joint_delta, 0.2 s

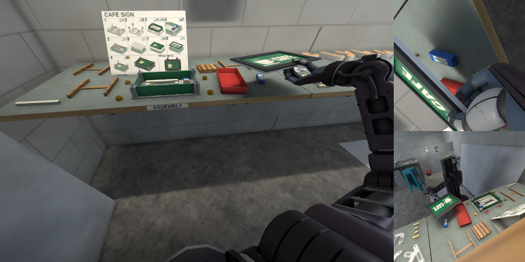R joints 147 108 -104 94 -89 58 -20, 420 -576 955, 93 2 37, 37 -10 -92, 7, tips 13 36 104, 17 55 104, 3 55 104, -11 52 101, -23 52 92. Torso joints 370. Base. Head -28 42. Camera 124 -43 1098, 66 -34 -67, -47 -89 0

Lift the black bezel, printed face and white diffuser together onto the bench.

R505508519396583532353493t500518492i499488497m500492497r500497499l500500500 B500500500
